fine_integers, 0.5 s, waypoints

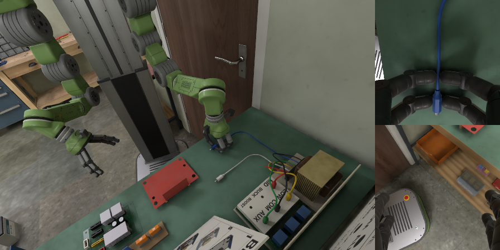R 364 -105 53, 18 52 -83, 92 -38 -4, 126, tips 18 -74 147, 18 74 147, -18 74 147, -18 -74 147. L 441 334 -1, 0 0 -100, 93 36 0, 3, tips 18 10 131, 18 -9 131, -18 -13 131, -18 13 131. Base. Camera 889 209 560, -74 4 -67, 23 95 -19
36432,-10477,5291,-22627,-14919,-6524,12610,1842,-7384,14667,1842,7365,14673,-1842,7365,14673,-1842,-7365,14673,44133,33384,-147,-17791,-25892,-50,309,1849,1009,13052,1842,-899,13095,-1842,-1336,13122,-1842,1331,13125,0,0,0

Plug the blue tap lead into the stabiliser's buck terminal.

36438,-10466,5289,-22628,-14921,-6527,12610,1842,-7381,14668,1842,7362,14675,-1842,7362,14675,-1842,-7362,14675,44145,33392,-185,-17788,-25888,-51,0,1851,404,12953,1842,-47,12943,-1842,-1082,12963,-1842,1075,12968,12,0,0
